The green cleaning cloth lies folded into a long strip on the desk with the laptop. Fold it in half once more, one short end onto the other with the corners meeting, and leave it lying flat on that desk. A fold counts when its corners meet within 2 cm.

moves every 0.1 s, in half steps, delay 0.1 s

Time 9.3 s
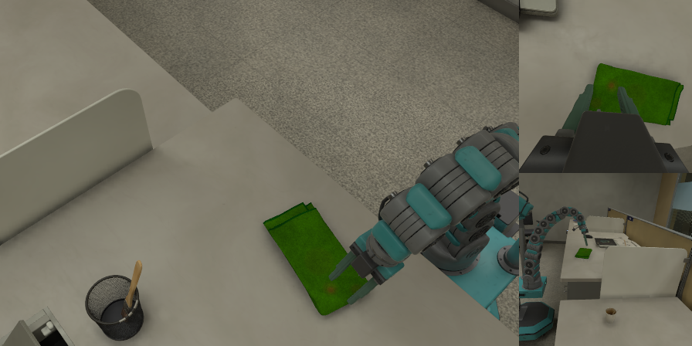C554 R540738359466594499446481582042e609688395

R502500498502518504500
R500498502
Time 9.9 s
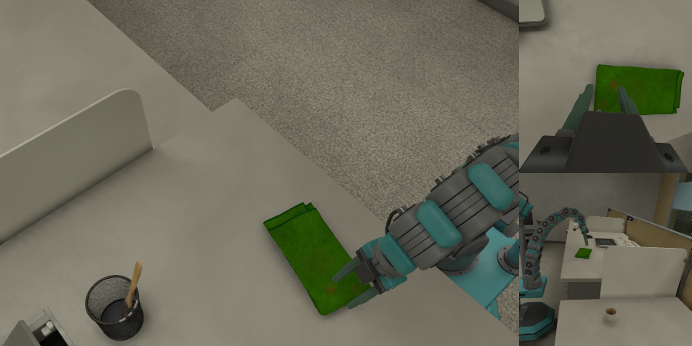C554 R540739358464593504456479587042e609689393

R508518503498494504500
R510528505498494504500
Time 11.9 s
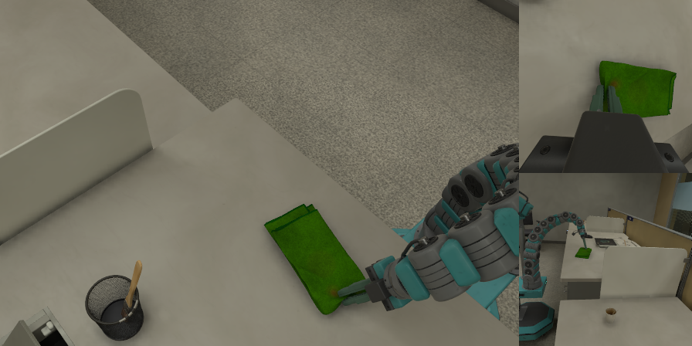C554 R542747359451585517456459580007e621695386

R495466510481500490500
R492454515473500487500
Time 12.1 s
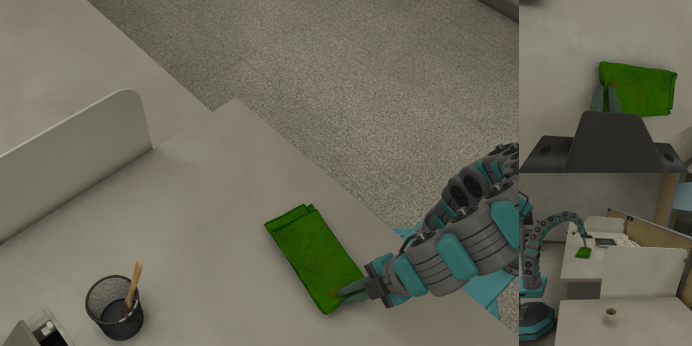C554 R541744359454588512455465582006e618692390

R489450525471502485500
R485454533471502485500
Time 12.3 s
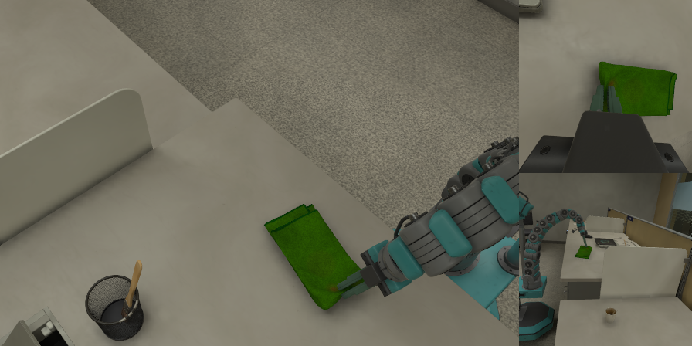C554 R540739361459591503453476585006e613688398

R480458538471500485500
R478462542471500485500
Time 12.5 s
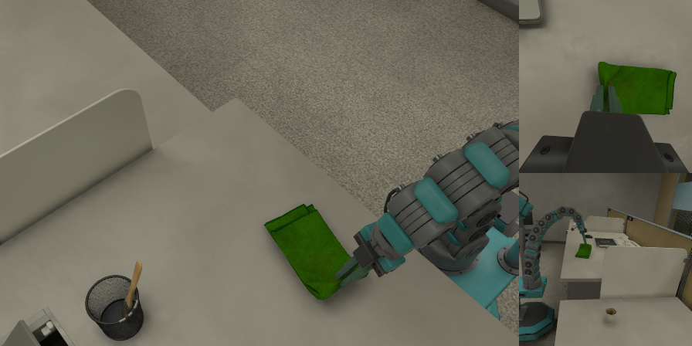C554 R539735364463593496453485587006e611686402

R475470544473502487500
R480480542479502488500
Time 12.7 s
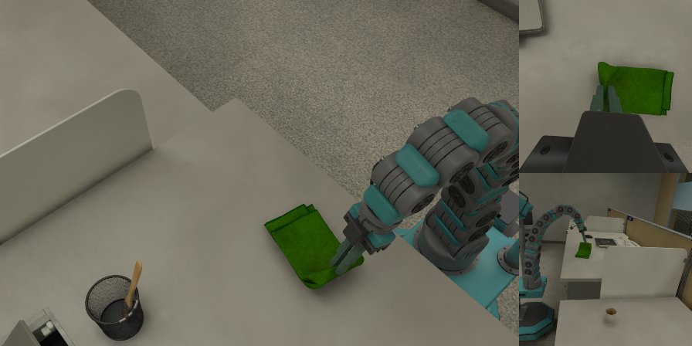C554 R537731368469594485452498588006e606684410

R489490527487500493500
hold
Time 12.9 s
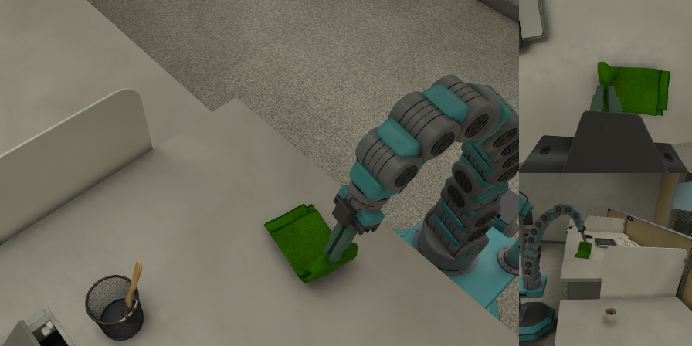C554 R534729373473594478453507588006e601683417

hold
hold
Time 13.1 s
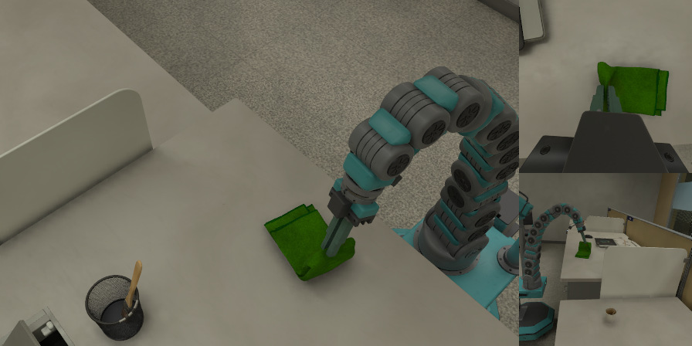C554 R534728374474593475453510588006e601683419

R500498502
hold
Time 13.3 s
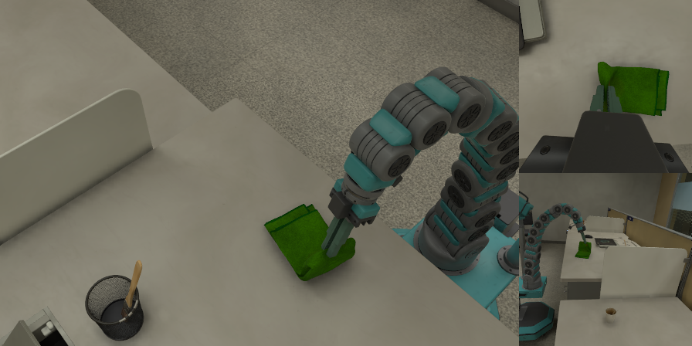C554 R534728373474593476453510588006e601683419

hold
hold
R490494523488502495500
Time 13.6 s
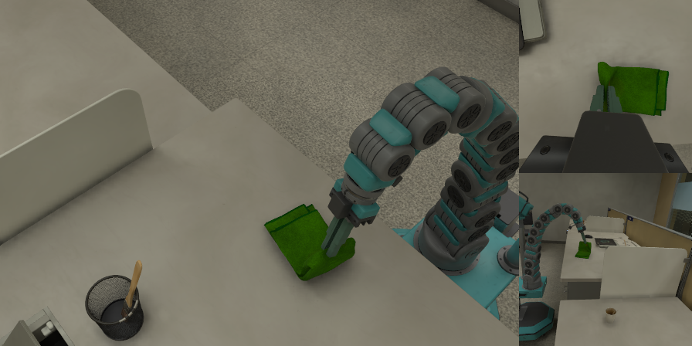C554 R534728373474593476453510588006e601683419

R477490544479502488500
R470494557473500485500
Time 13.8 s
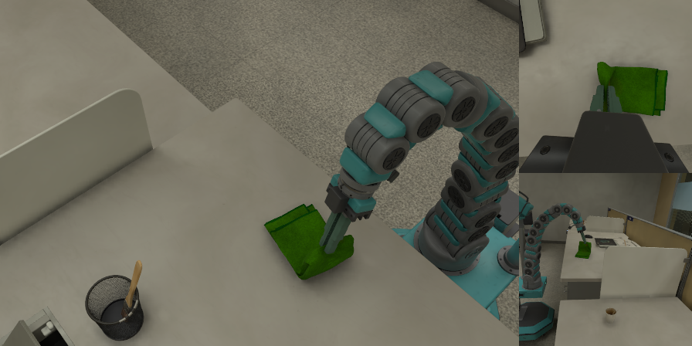C554 R532727376476593471454516587006e599683421

R468498559469500485500
R470504561467502485500
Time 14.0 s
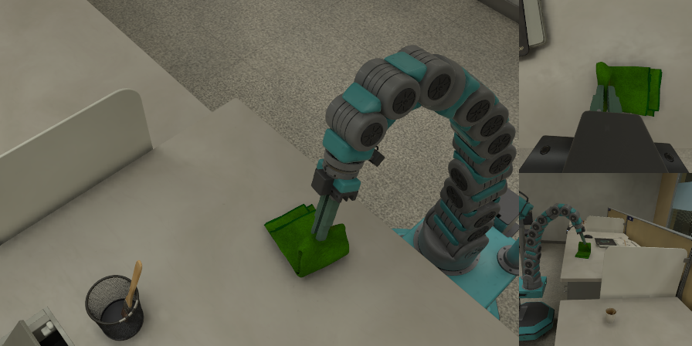C554 R528727383482591462455527585006e594683430

R470512557469502485500
R473522551469502487500
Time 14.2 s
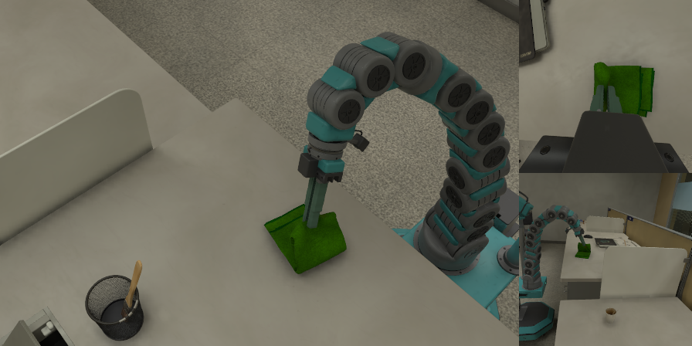C554 R525728389487586451458540581006e589686440

R475528546469502485500
R482534540469500485500
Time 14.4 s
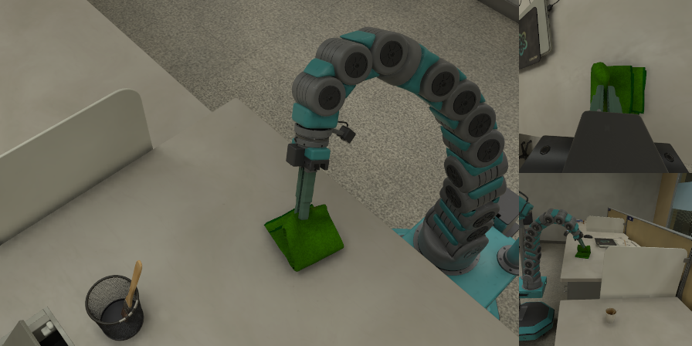C554 R522731395491580441461552576006e584690449

R487538531469500485500
R492536521473502487500
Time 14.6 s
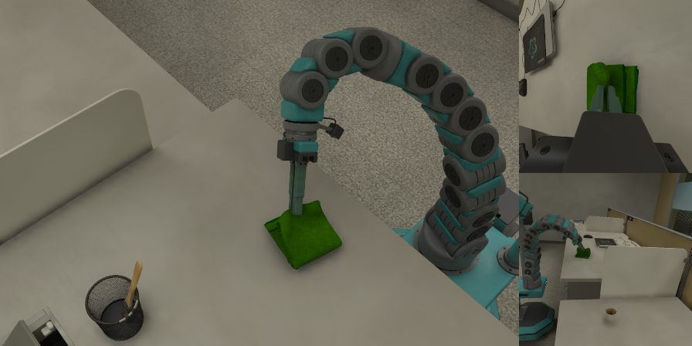C554 R519735399496573432465563569006e580695457

R495530514479502490500
R497524506485500492500
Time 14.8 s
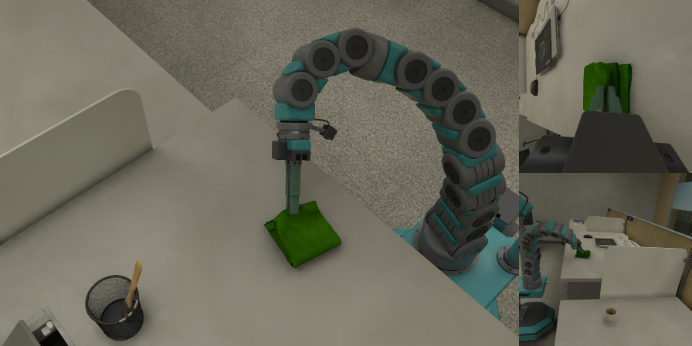C554 R518740401500565424469572562006e577702467

R500518502488500495516
R502504498
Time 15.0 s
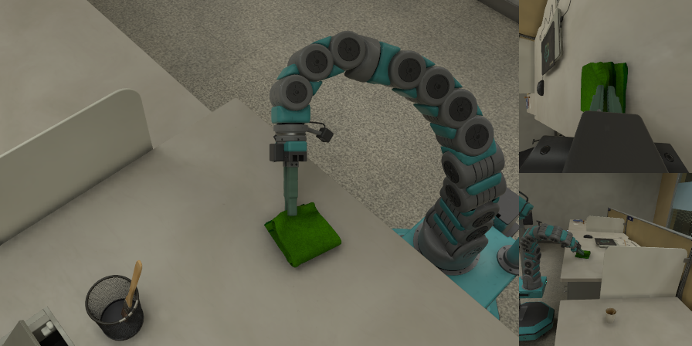C554 R518742401501562422470575559006e576704468

R504492496498500498522
R504488498
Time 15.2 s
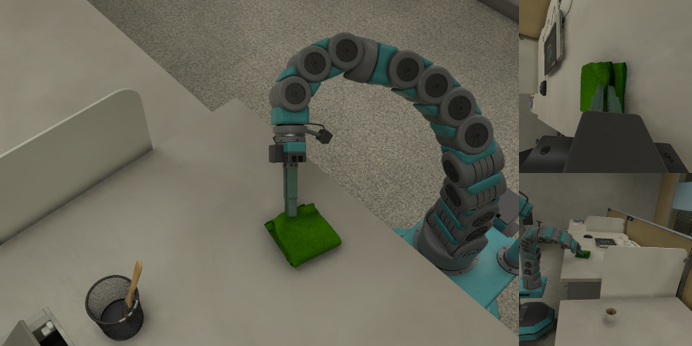C554 R518742401501561421471576558010e576705469

R504488500500500500500
hold
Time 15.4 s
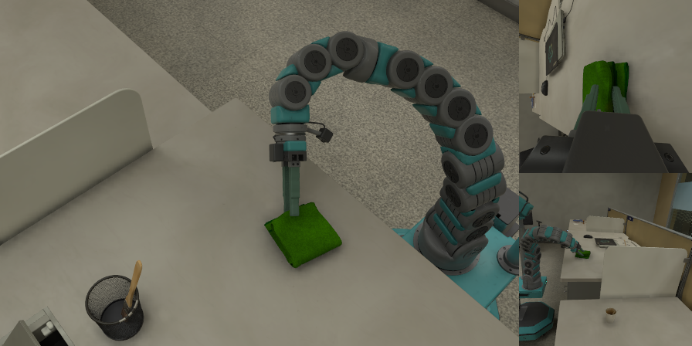C554 R519741401502561420471577558027e576705469

R502496500
hold
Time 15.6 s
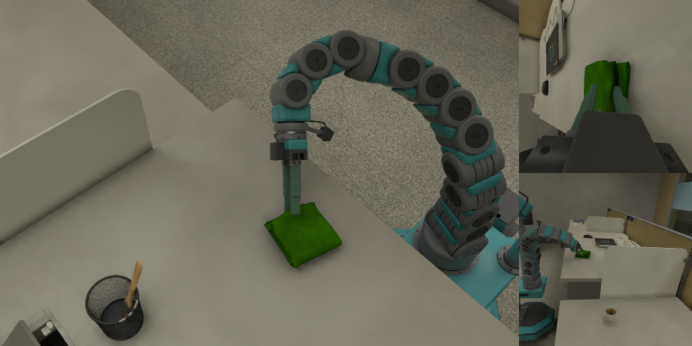C554 R519740401502561420471576558028e576705469

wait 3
R502500498
hold
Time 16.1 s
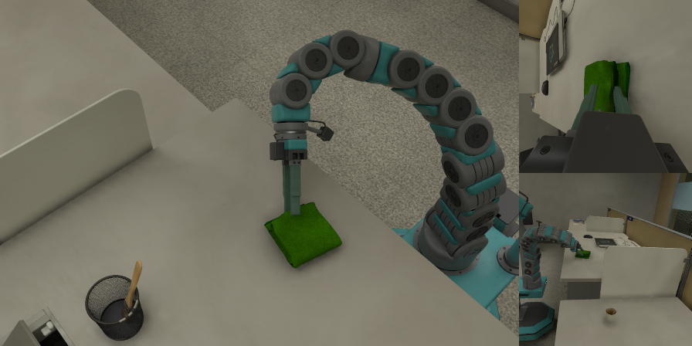C554 R519740401502561420471577558028e576705469

R502498498
hold
hold
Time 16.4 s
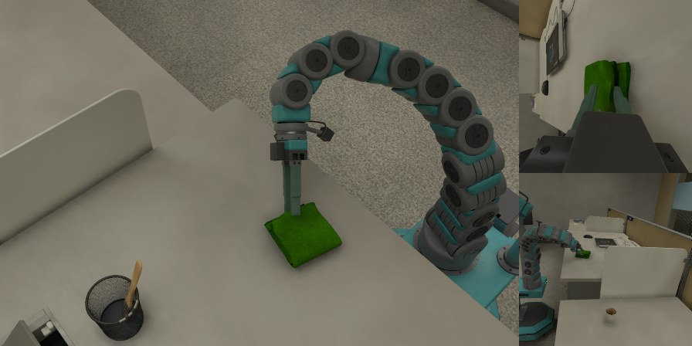C554 R519740401502561420471576558028e576705469

hold
R497494512504500504509
R493488525509500509522
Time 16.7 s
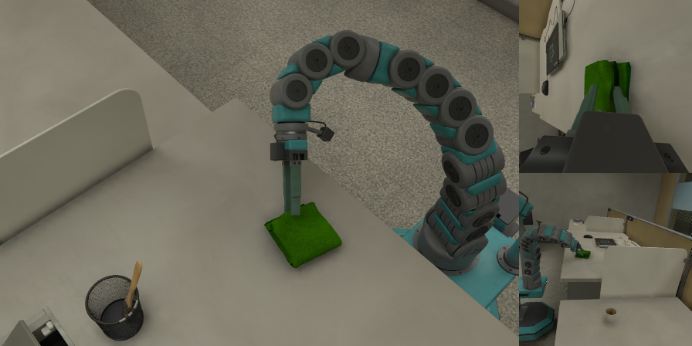C554 R519740401501561421471576558028e576705469

R499478532517498514500
R507466535522498520531
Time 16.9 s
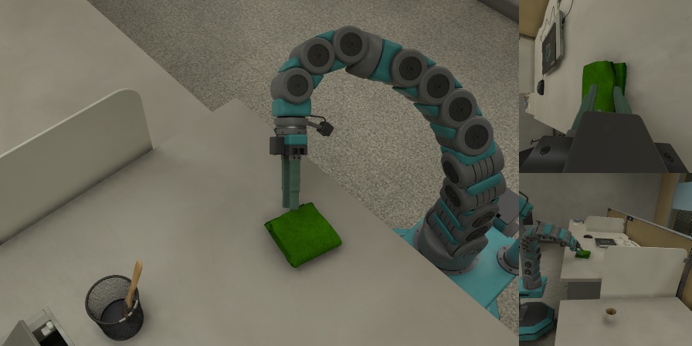C554 R518738404499564423468572561028e577703469

R517458534526498523500
R523456528526498523523
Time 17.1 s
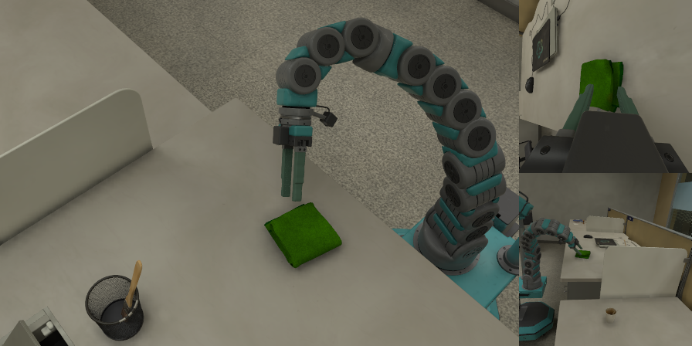C554 R519733409492572431460561568050e582697466

R520462518522498518500
R517470512517498514500
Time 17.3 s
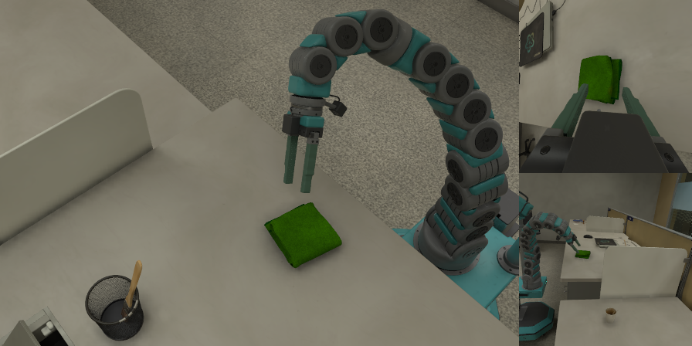C554 R522728412487577438455552573064e587692463

R511482507509498507500
R506492503504500502500
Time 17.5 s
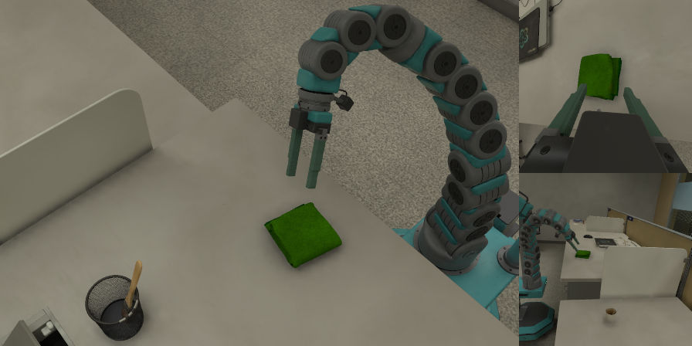C554 R523727412485579440453547575064e589691462

hold
R500500500
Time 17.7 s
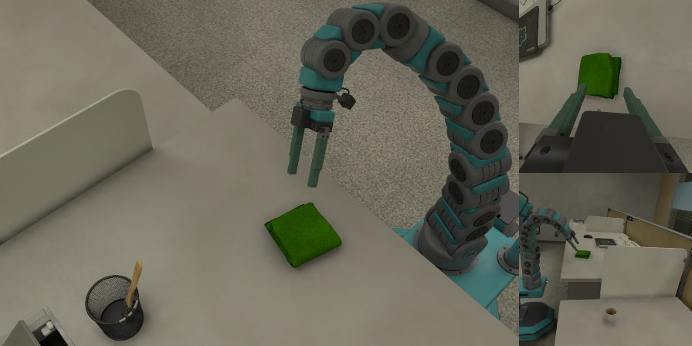C554 R523726412484579441453546575064e590690462

hold
hold
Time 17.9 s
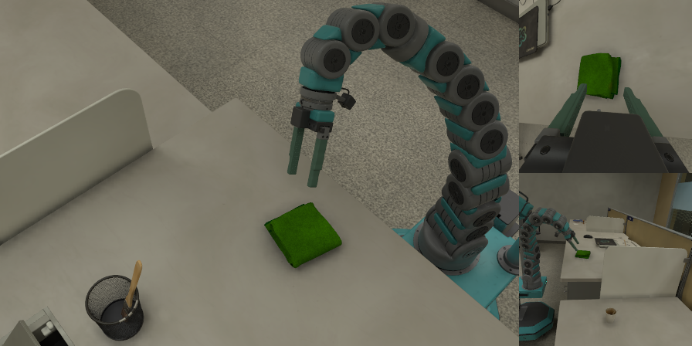C554 R523726413484579441453547575064e590690462

R499500490502500500497
R496504479506500501490
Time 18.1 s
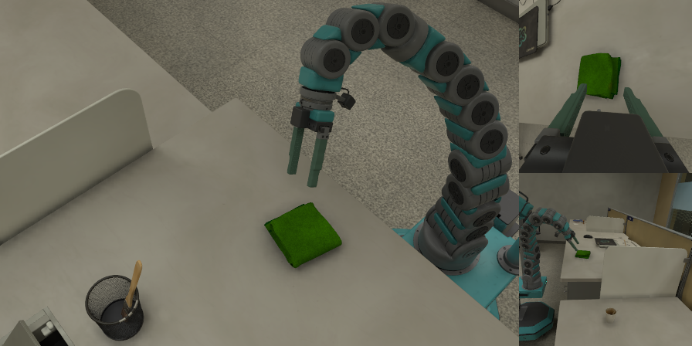C554 R523726412484580442453546575064e590690461

R491506467510500501500
R488508459512500501482
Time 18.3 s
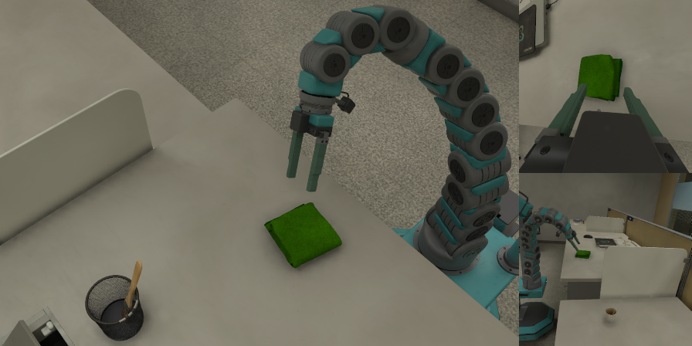C554 R522727408484582445453543577059e589689457

R486510456514500501500
R488512457516500504488
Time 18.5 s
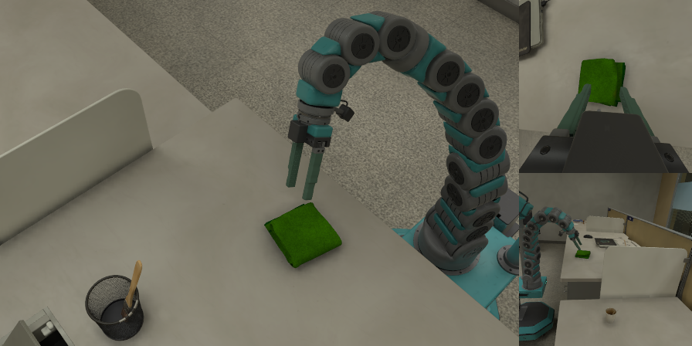C554 R521728405484584448453540578046e588689454

R488514459516500504500
R490514461518500504489
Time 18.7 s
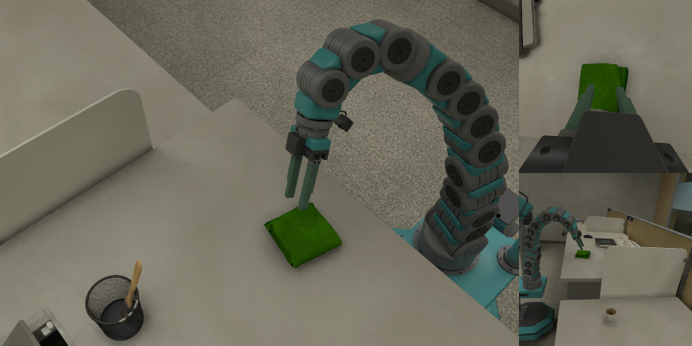C554 R520730400483587453452534581038e587688448

R490518461518500502500
R490522463520500502491
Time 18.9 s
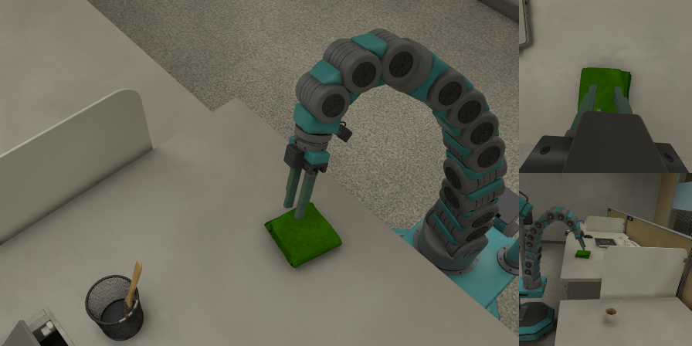C554 R518732395482590459452528583027e586687442

R489528469524500502500
R491532471526500505500
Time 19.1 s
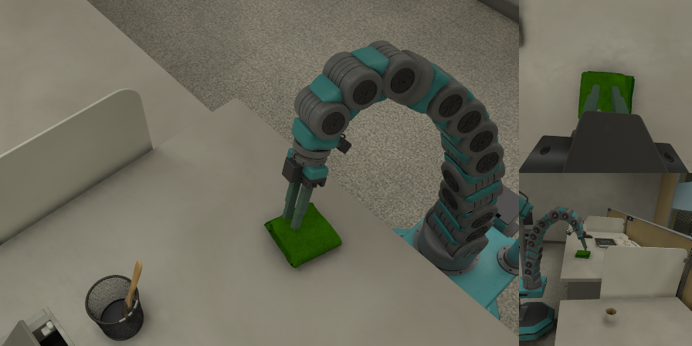C554 R517734391482593467452521585020e584687435

R494532479524500504500
R497530492522500502500
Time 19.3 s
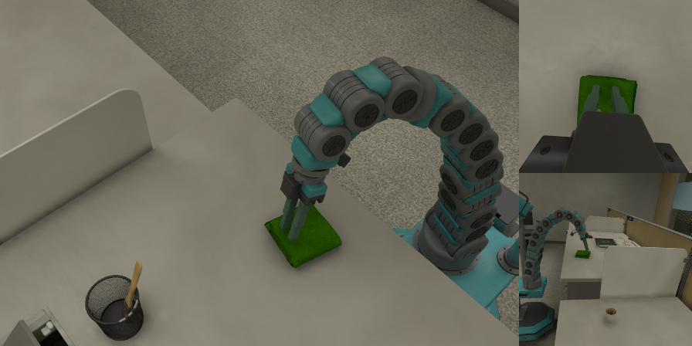C554 R516738388480595476451512587020e584687427

R498524498518500502500
R500518502514500501520
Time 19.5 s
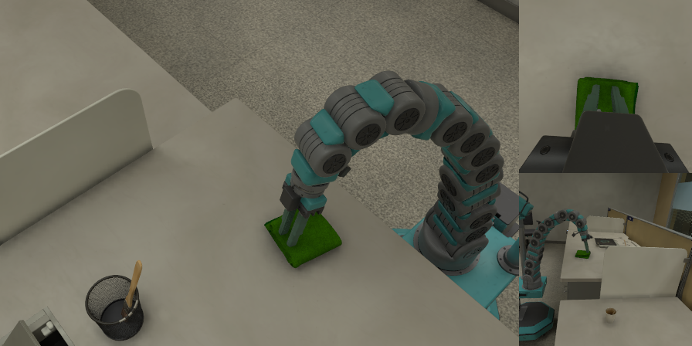C554 R516742387480597484451504587020e584688422

R501510506
R499502510502500500532
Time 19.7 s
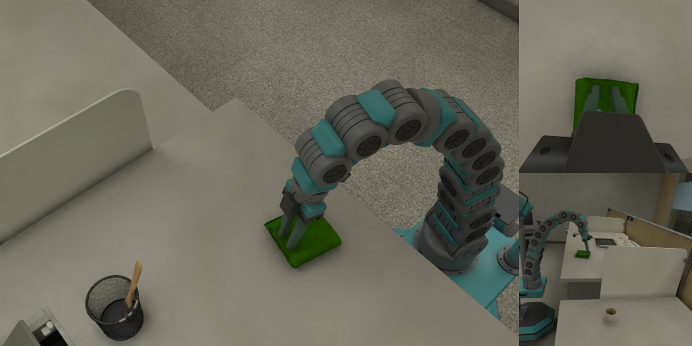C554 R515744387479597488451500587020e584688419

R497500512
R495500514500500500540
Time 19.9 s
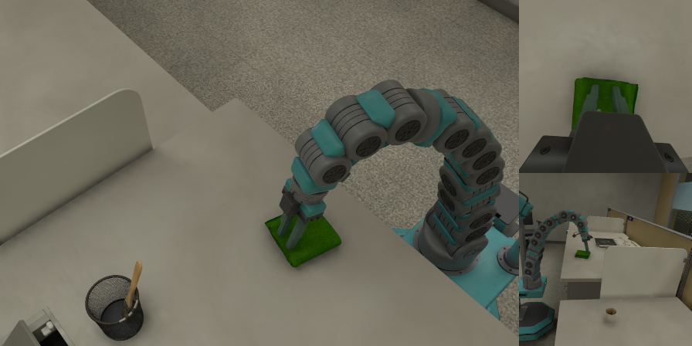C554 R515744388479597489451499587027e584688419

R493500513
R495500514498500500529
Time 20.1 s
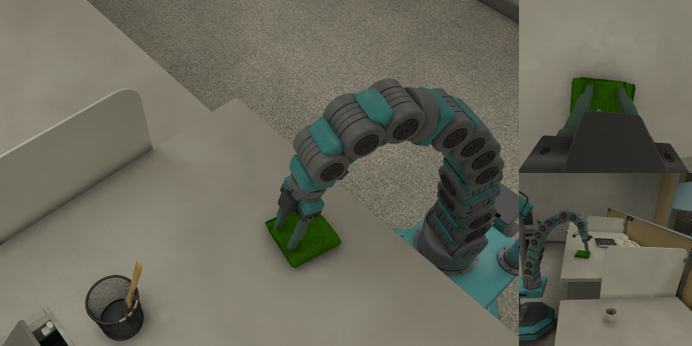C554 R514744390479597489451499587045e584688419

R495498514
R495498514
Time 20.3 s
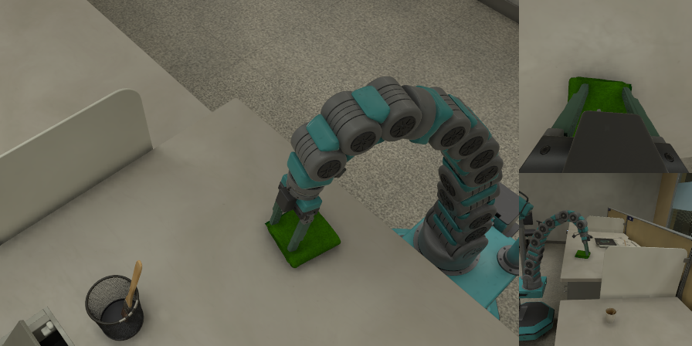C554 R514744391479597488451500587063e583688420

R497500510
R497496508
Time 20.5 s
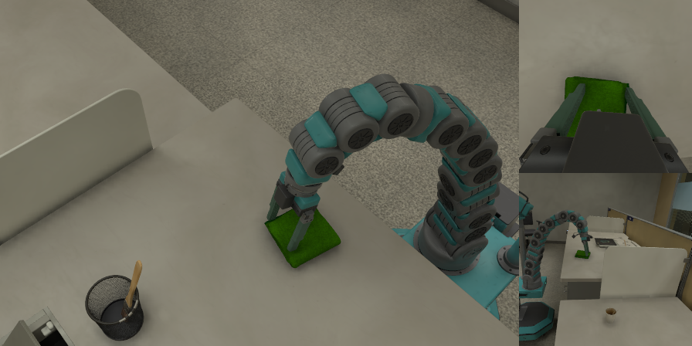C554 R513744392479597488451500587069e582689422

R499476506500500504500
R504452504499500508500
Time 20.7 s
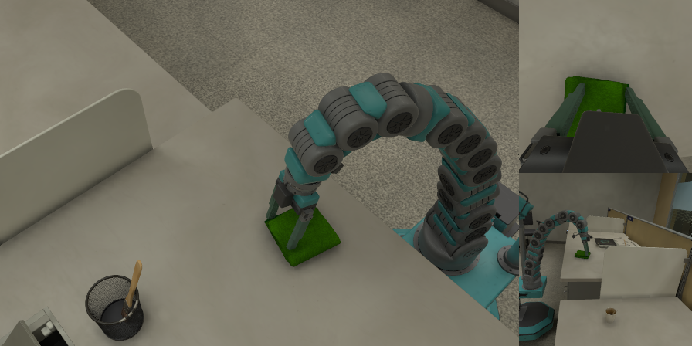C554 R513743393479597488451500587069e582689422

R517424508497500514500
R527412511494500518500
